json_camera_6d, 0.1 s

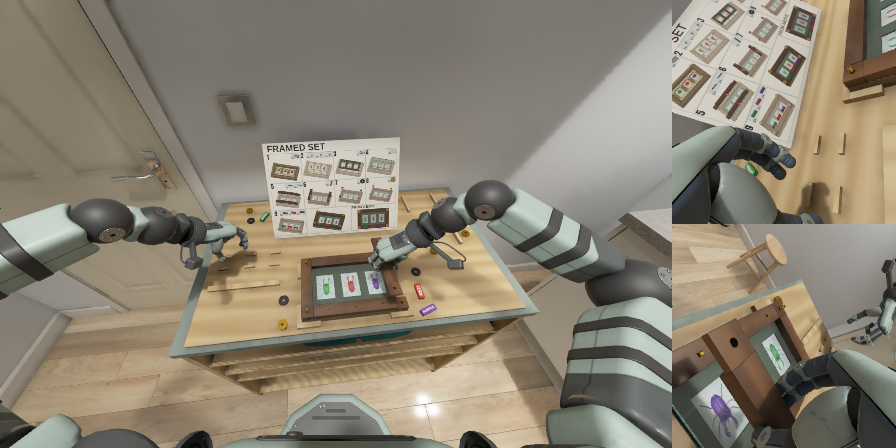R 126 103 567, -3 55 83, -98 14 -13, 25, tips 12 21 104, 20 59 105, 5 58 105, -9 36 47. L -266 71 585, 0 69 73, -57 60 -56, 43, tips 12 -11 105, 20 -67 106, 5 -67 105, -9 -34 55. Base. Head 0 47. Camera 1449, 0 -68 -73
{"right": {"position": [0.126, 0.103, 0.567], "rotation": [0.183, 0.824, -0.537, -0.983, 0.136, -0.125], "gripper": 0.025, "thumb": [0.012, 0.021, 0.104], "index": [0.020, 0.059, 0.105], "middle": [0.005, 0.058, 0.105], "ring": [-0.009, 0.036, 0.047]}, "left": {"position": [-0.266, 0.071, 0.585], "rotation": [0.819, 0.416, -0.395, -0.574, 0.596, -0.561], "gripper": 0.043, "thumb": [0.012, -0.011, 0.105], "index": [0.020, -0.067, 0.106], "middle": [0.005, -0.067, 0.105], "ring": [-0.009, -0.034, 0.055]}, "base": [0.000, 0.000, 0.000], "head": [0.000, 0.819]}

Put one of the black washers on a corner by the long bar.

{"right": {"position": [0.126, 0.103, 0.566], "rotation": [0.183, 0.824, -0.536, -0.983, 0.136, -0.125], "gripper": 0.009, "thumb": [0.013, 0.038, 0.099], "index": [0.019, 0.053, 0.103], "middle": [0.005, 0.047, 0.101], "ring": [-0.009, 0.036, 0.047]}, "left": {"position": [-0.266, 0.071, 0.585], "rotation": [0.819, 0.417, -0.394, -0.574, 0.597, -0.561], "gripper": 0.043, "thumb": [0.013, -0.011, 0.105], "index": [0.020, -0.068, 0.105], "middle": [0.005, -0.067, 0.105], "ring": [-0.009, -0.034, 0.054]}, "base": [0.004, 0.012, -0.041], "head": [0.000, 0.819]}
